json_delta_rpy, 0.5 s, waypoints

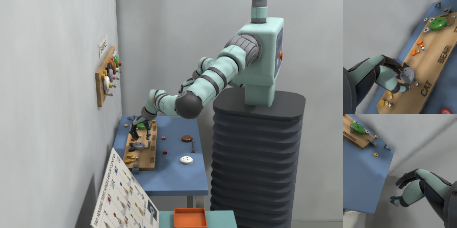R 361 -197 935, 0 0 -100, 100 0 0, 31, tips 12 17 104, 20 61 105, 5 61 105. L 410 270 911, -9 -5 -99, -100 -1 9, 37, tips 12 -15 104, 20 -64 105, 6 -64 106. Base. Camera -243 1709 1639, 32 -87 -37, -94 -34 -1

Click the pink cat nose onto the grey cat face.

{"right": {"position": {"x": 0.6, "y": -0.3, "z": -0.3}, "thumb": {"thumb_x": -0.1, "thumb_y": -0.5, "thumb_z": 0.3}, "index": {"index_x": 0.0, "index_y": 0.2, "index_z": 0.0}, "middle": {"middle_x": 0.0, "middle_y": 0.3, "middle_z": 0.0}}, "left": {"position": {"x": 0.6, "y": -0.7, "z": -15.1}, "rotation": {"roll": 0.0, "pitch": 0.2, "yaw": 0.0}, "grip": 0.15, "thumb": {"thumb_x": 0.1, "thumb_y": -12.6, "thumb_z": 0.0}, "index": {"index_x": 0.0, "index_y": 12.6, "index_z": 0.0}, "middle": {"middle_x": 0.0, "middle_y": 12.5, "middle_z": 0.0}}, "base": {"forward": 0.2, "left": -0.1, "turn_left": 0.0}}
